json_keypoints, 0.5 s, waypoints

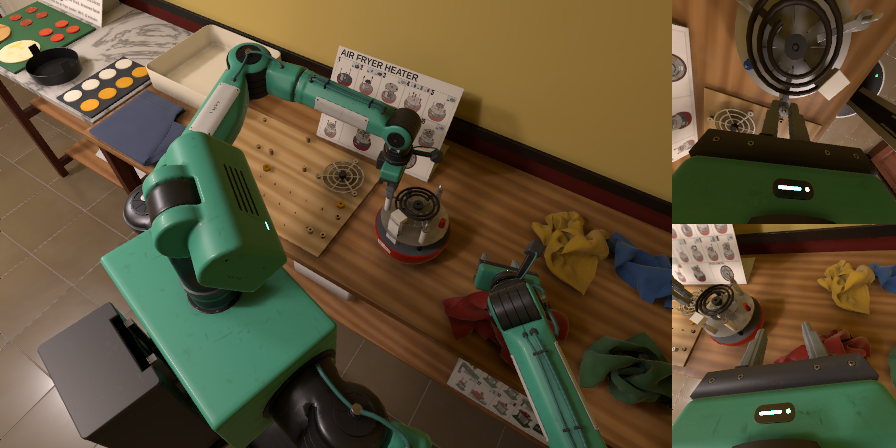R 567 -216 1101, 69 42 -59, 52 -85 0, 52. L 585 111 1036, 0 0 -100, -90 -44 0, 15. Base. Camera -10 -323 1887, 40 43 -81, 74 -67 1
{"right": {"points": [484.2, -266.7, 1171.6, 548.2, -185.4, 1101.0, 585.7, -246.8, 1101.0]}, "left": {"points": [585.3, 110.8, 1156.1, 569.6, 103.0, 1036.2, 600.7, 118.2, 1036.1]}, "base": [0.0, 0.0, 0.000]}

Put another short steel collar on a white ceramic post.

{"right": {"points": [484.4, -266.5, 1171.6, 548.4, -185.3, 1100.9, 585.9, -246.7, 1101.0]}, "left": {"points": [585.4, 111.2, 1144.6, 576.1, 106.4, 1024.6, 594.4, 115.3, 1024.6]}, "base": [0.0, 0.2, 0.000]}
